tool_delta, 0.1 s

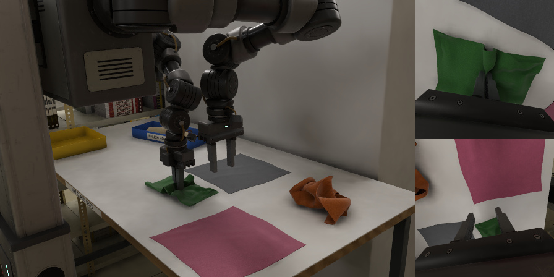R 23 372 991, 0 100 0, -80 0 -60, 47. L -109 500 1162, 0 100 0, 71 0 -71, 4. Base. Camera 514, -1 29 96, 100 4 0

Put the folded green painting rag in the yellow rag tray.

R500499500 L500500495500500500502 B500500500
